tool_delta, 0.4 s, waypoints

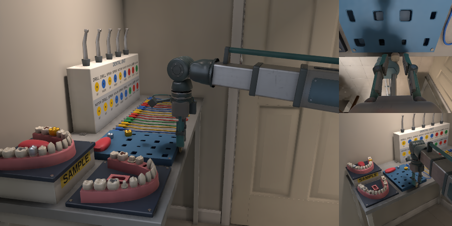R 35 348 833, 0 100 0, 16 0 99, 34. Base. Camera 1241, 0 30 96, 100 1 0

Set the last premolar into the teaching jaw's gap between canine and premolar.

R500500506500500500486 B499500500
